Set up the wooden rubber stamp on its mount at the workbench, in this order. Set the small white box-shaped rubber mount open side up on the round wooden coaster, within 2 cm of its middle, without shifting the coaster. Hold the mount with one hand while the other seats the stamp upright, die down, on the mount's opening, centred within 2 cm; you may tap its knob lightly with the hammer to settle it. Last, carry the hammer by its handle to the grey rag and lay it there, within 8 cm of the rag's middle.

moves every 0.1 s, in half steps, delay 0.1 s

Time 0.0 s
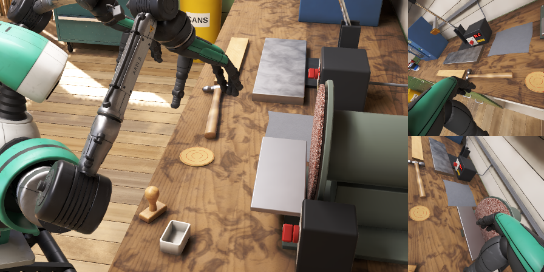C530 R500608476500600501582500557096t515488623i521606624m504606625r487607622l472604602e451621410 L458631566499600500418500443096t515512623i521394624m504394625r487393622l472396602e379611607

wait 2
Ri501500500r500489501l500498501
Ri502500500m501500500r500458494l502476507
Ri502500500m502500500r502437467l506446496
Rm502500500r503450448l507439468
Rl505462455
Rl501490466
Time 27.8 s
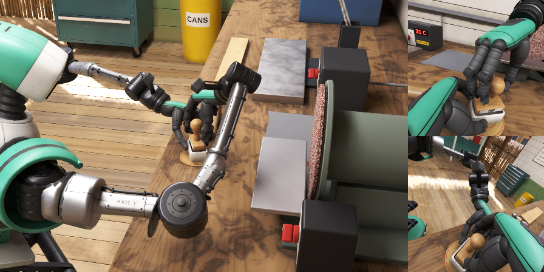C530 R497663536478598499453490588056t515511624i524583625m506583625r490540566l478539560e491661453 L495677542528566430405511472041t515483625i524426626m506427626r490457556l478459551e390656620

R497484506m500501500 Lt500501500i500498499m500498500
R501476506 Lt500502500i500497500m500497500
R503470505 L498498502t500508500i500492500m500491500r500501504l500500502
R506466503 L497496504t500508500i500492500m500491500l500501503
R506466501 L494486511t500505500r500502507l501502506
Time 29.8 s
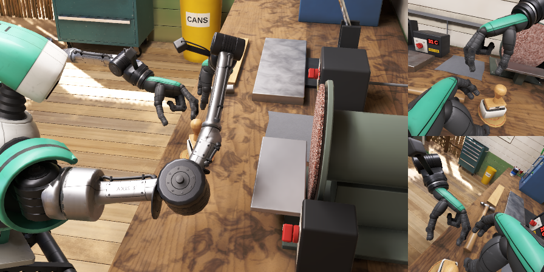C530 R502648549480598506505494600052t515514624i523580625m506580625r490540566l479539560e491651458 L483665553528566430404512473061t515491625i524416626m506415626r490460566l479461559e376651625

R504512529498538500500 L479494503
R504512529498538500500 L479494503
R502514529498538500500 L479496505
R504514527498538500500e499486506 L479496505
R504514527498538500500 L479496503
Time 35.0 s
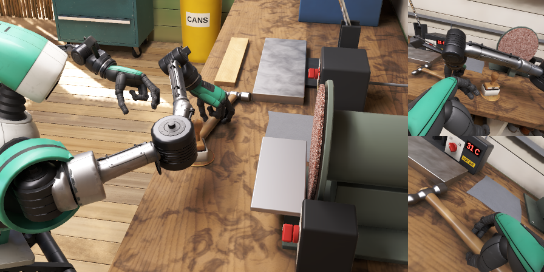C530 R509681582502599514599499490036t515526624i524576626m506577625r490540566l478539560e485647494 L457659558527566430404512474061t515491625i524416626m506415626r490460566l479461559e350652628

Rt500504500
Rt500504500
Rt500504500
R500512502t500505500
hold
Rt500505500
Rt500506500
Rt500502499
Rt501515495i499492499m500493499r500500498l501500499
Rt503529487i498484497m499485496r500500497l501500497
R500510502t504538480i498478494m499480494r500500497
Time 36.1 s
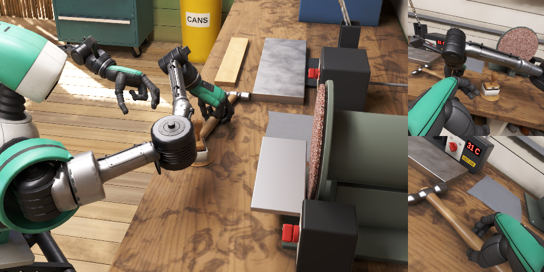C530 R509681582502599514599499489028t515534624i524576626m506576624r490540565l479539559e485647494 L458659558527566430404512474061t515491625i524416626m506415626r490460566l479461559e350652628

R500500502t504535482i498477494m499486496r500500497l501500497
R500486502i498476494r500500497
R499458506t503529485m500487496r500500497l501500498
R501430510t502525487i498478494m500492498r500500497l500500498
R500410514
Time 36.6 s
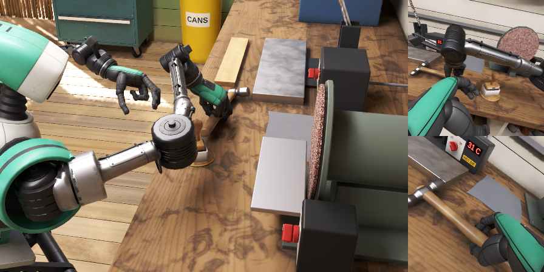C530 R509677583500599512599501490009t517543621i523571625m505564622r490540560l479539555e483644496 L458659558527566430404511474061t515491625i524416626m506415626r490460566l479461559e350652628

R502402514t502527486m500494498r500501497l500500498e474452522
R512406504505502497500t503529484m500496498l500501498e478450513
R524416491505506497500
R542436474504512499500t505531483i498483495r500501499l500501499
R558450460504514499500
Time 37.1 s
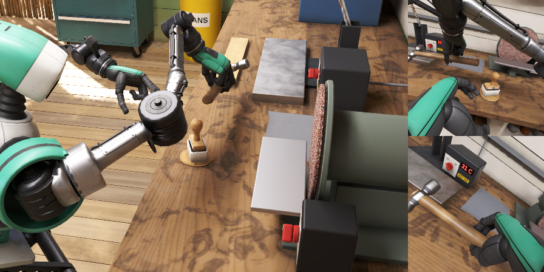C530 R512654584501599512599501487009t515541622i523568624m505562622r490542557l479540552e477633500 L458659558527566430404512474061t515491625i524416626m506415626r490460566l479461559e350651628

R570460450503516496500
R575466444503518496500t505530483i499482494r500501499l500501499
R575472444505520497500
R575478446505520497500
R575492446502518498500
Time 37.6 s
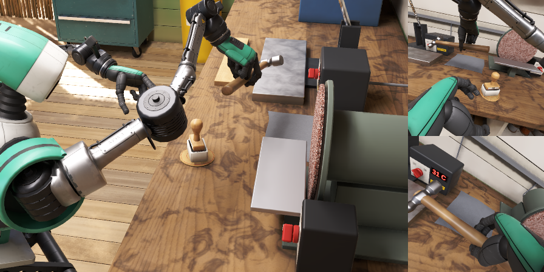C530 R529647571503599512596501473009t515541622i523569625m505562622r490543556l478541551e478631497 L458659558527566430404511474061t515491625i524416626m506415626r490460566l479461559e350651628

R577506447502518498500e509502483 Le502500500
R577516447503518496500e510506485
R577518447503518496500e510510489
R570518450503518496500e507510497
R561516456503516496500e499506504
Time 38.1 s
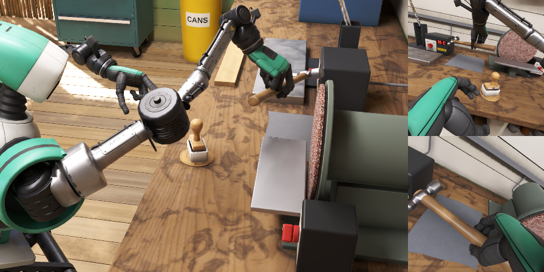C530 R550649557504599511591501458009t515541622i523569625m505562622r490543556l478541551e479632496 L458659558527566430404511474061t515491625i524416626m506415626r490460566l479461559e350651628

R545508472503510496500t504529484m500496498e497504508
R527500484503506496500
R511498496503504496500
hold
R500494502503500494500
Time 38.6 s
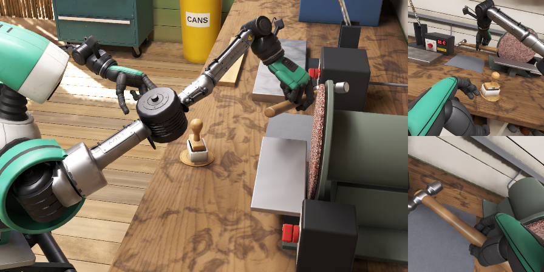C530 R560653549505599511586501449009t516541622i523569625m505562622r490543556l478541551e477633500 L458659558527566430404511474061t515491625i524416626m506415626r490460566l479461559e350652628

hold
R502494500505500495500
Rt503529485
hold
hold
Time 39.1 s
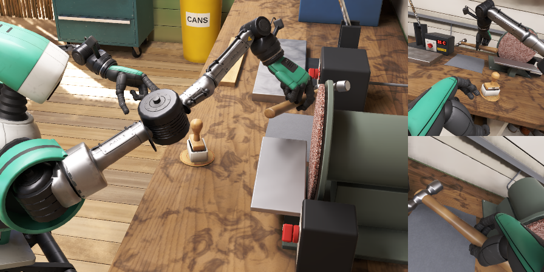C530 R560653549507599512586500449009t516541622i523569625m505562622r490543556l478541551e479633498 L458659558527566430404511474061t515491625i524416626m506415626r490460566l479461559e350652628

R499498506505500497500
R501504510505502495500
R501514520507504491500
R500526528510506489500
R500542528511506492500
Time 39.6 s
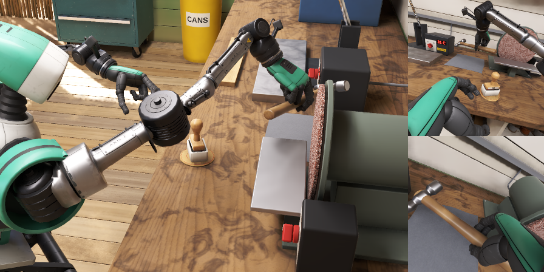C530 R560655553510598514585499448009t515541623i523569625m505562622r490543556l478541551e480636498 L458659558527566430404511474061t515491625i524416626m506415626r490460566l479461559e350652628

R501552522509506491500
R502560512
R501562506
R500554502
R500544500t503528485m500495497
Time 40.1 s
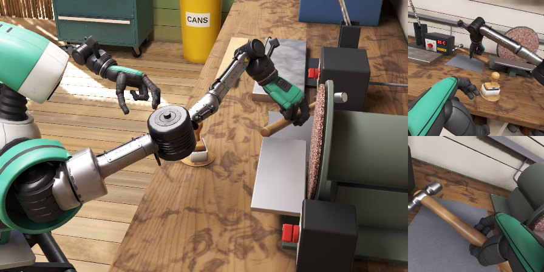C530 R561670557514598517583498445009t515541623i523569625m505562622r490543556l478541551e483642495 L458659558527566430404511474061t515491625i524416626m506415626r490460566l479461559e350652628

R500532500
R498524500
R498514500
R500506500
hold
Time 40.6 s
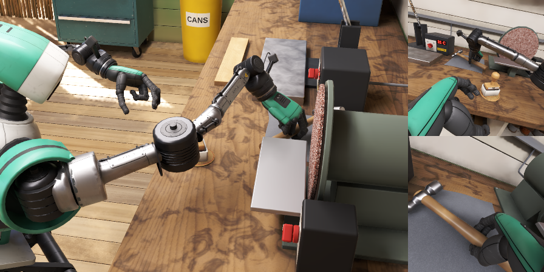C530 R561680557513598517583498445009t515541623i523569625m505562621r490543556l478541551e485647492 L458659558527566430404511474061t515491625i524416626m506415626r490460566l479461559e350652628

R498496500
hold
hold
R500498500502500500500t502521490i499486496m500496498
Rt500507497i500495499m500499499
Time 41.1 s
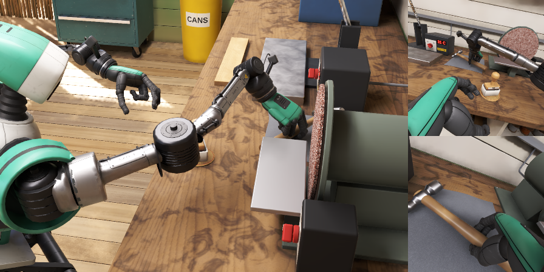C530 R561680557513598517583498445009t515541623i523569625m505562621r490543556l478541551e485647492 L458659558527566430404511474061t515491625i524416626m506415626r490460566l479461559e350652628

Rt500499500i500501500m500501500
Rt500499500i500501500
Rt500499500i500502500m500502500
Rt500500499m500503500
Rt499494500i500505500m500507501r500499502l500499501
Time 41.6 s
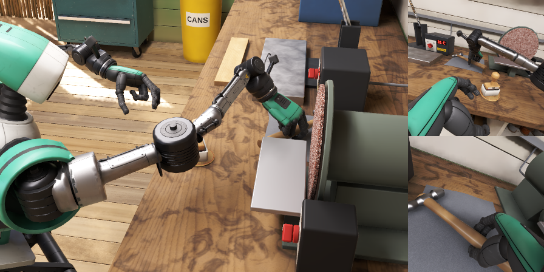C530 R561680557513598518583499445015t516537623i523572625m505563622r490543556l478541551e485647492 L458659558527566430404511474061t515491625i524416626m506415626r490460566l479461559e350652628

Rt499480500i500513500m500516502l501498503
Rt499476501i500515500m501515503r500498506l501498505
Ri500509500m501512502r500499504l500499503
Rt500495500i500499500m501503501l500500502
Rt501502500i500495500m500498500r500498503l500501503
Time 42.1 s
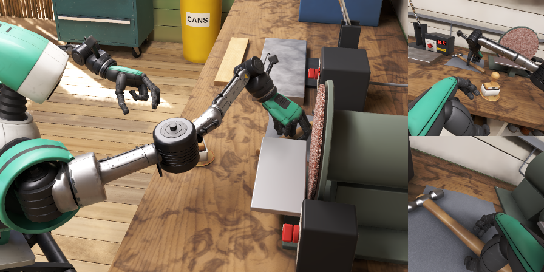C530 R561680557513597518583499445054t514514624i523587625m506581625r490541561l479539555e486648492 L458659558527566430404511474061t515491625i524416626m506415626r490460566l479461559e350652628

Ri500494500m500495500r500498504
Ri500495500
Ri500495500r500500502l500500501
Rr500501501
Rl500499501
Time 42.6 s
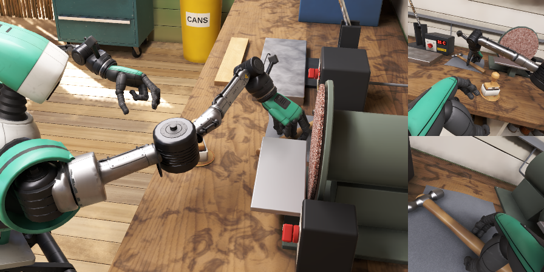C530 R561680557513597518583499445047t515516624i523578625m506577625r490540565l478540558e486648492 L458659558527566430404511474061t515491625i524416626m506415626r490460566l479461559e350652628

R500494500
R500486500
R498472500l501500501
R498460500
R496448499
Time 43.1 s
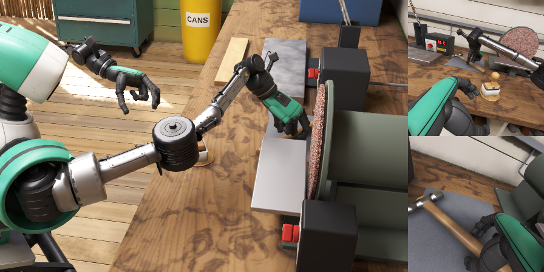C530 R561677557513597518584499445046t515516624i523577625m506577625r490540566l478539559e485646493 L458659558527566430404511474061t515491625i524416626m506415626r490460566l479461559e350652628

R490440501
R481432503
R475430502498500500500e482460510
R473434504
R475442504
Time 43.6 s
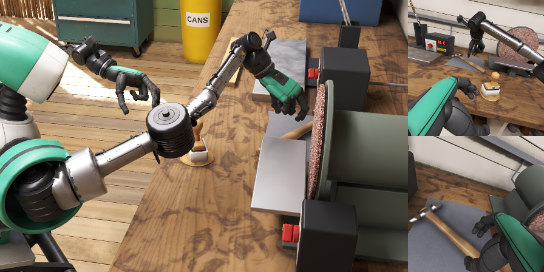C530 R557662558513597518584499445046t515516624i523577625m506577625r490540566l479539560e482639496 L458659558527566430404511474061t515491625i524416626m506415626r490460566l479461559e350652628

R481462503
R490478501
R496490499
hold
hold
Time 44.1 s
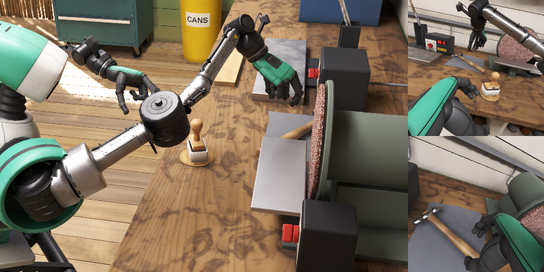C530 R553653558513598518584499445046t515516624i523577625m506577625r490540566l479539560e479634497 L458659558527566430404511474061t515491625i524416626m506415626r490460566l479461559e350651628

hold
hold
hold
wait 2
R500498500
hold
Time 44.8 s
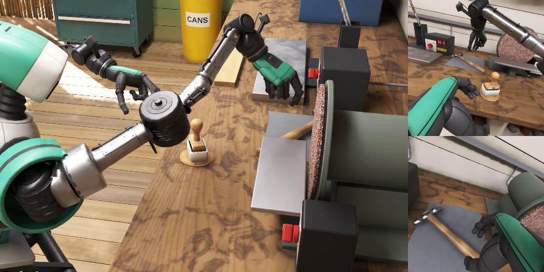C530 R553652558513598518584499445046t515516624i523577625m506577625r490540566l479539560e479634497 L458659558527566430404512474061t515491625i524416626m506415626r490460566l479461559e350651628

hold
hold
hold
hold
hold
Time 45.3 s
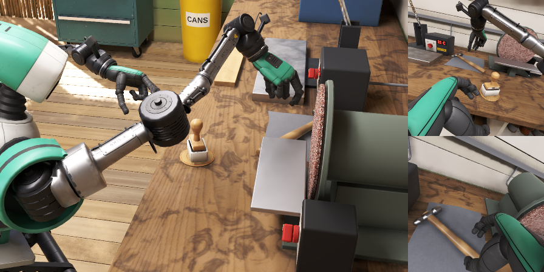C530 R553652558513598518584499445046t515516624i523577625m506577625r490540566l479539560e479634497 L458659558527566430404511474061t515491625i524416626m506415626r490460566l479461559e350651628

hold
hold
hold
hold
hold
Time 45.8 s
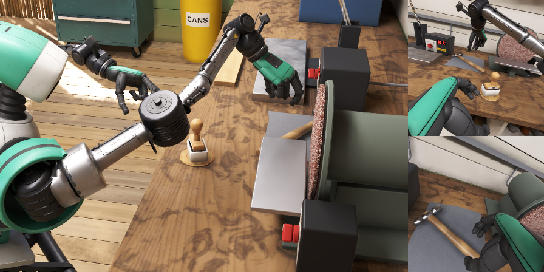C530 R553652558513598518584499445046t515516624i523577625m506577625r490540566l479539560e479634497 L458659558527566430404511474061t515491625i524416626m506415626r490460566l479461559e350651628

done
